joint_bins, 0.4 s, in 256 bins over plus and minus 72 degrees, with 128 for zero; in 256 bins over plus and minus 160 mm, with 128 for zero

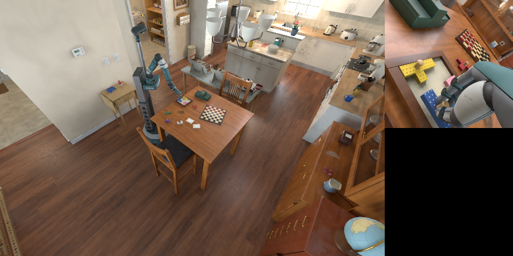R joints 22 27 137 -24 -5, 473 -156 64, 2 -7 -100, 95 -31 4, 4, tips 15 35 124, 25 53 126, 7 54 126. Torso joints 831. Base. Camera 741 -1996 1535, -3 65 -76, 100 5 1

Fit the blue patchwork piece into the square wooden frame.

128 132 128 123 128 0 128 128 128 128 128 128 128 128 128 128 128 128 128
